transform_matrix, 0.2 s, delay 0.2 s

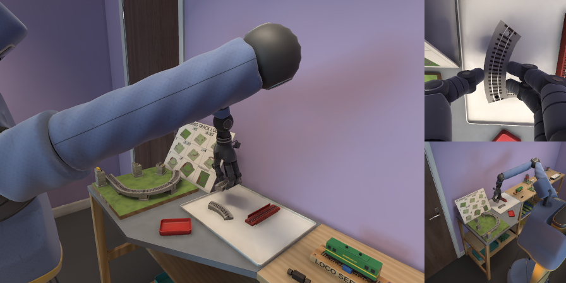R 778 -140 103, 14 4 -99, -6 -100 -5, 32, tips 0 -28 176, 15 26 178, -15 27 178. Camera 98 -824 566, 63 72 -29, 76 -66 2
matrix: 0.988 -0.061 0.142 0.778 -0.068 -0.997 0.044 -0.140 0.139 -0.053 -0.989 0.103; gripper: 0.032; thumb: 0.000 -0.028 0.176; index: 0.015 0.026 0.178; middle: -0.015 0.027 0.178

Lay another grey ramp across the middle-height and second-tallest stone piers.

matrix: 0.914 -0.266 0.307 0.751 -0.313 -0.943 0.113 -0.081 0.259 -0.199 -0.945 0.137; gripper: 0.017; thumb: 0.000 -0.012 0.171; index: 0.015 0.013 0.174; middle: -0.015 0.016 0.174
